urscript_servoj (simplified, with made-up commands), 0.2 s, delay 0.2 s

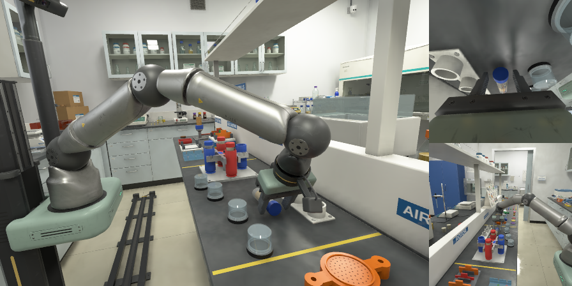R joints 32 57 -13 58 35 89 41, 580 -304 22, 2 52 -85, -100 1 -2, 54. Torso joints 446. Camera 342 -735 283, 22 96 -20, 97 -23 -5
servoj([0.5552, 0.9910, -0.2318, 1.0145, 0.6071, 1.5469, 0.7163])
rq_move(129)
set_torso([0.446])

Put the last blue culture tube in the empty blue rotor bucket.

servoj([0.5867, 1.0417, -0.2122, 0.9359, 0.6265, 1.6258, 0.7317])
